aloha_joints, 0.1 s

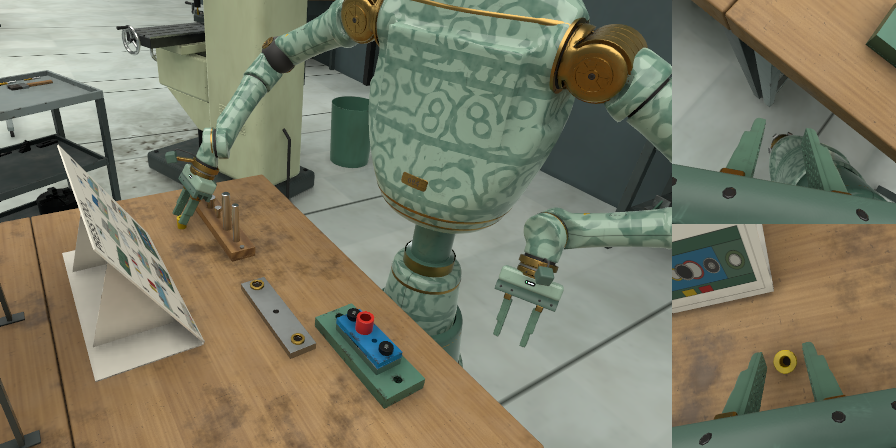R joints -8 66 -29 88 42 -34 -122, 356 -529 37, 48 -14 -87, -27 -96 1, 38. L joints -12 64 -65 132 4 -82 -61, 171 279 65, 46 9 -88, 17 -99 -1, 39. Torso joints 511. Base. Camera 935 440 699, -67 -53 -52, -66 75 8
[-0.204, 1.110, -1.134, 2.306, 0.062, -1.428, -1.059, 0.35, -0.135, 1.149, -0.510, 1.532, 0.739, -0.598, -2.137, 0.35, 0.511, 0.000, 0.000, 0.000]

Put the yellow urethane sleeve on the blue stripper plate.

[-0.204, 1.110, -1.134, 2.306, 0.062, -1.429, -1.059, 0.35, -0.126, 1.132, -0.517, 1.512, 0.728, -0.590, -2.146, 0.35, 0.511, 0.000, 0.000, 0.000]
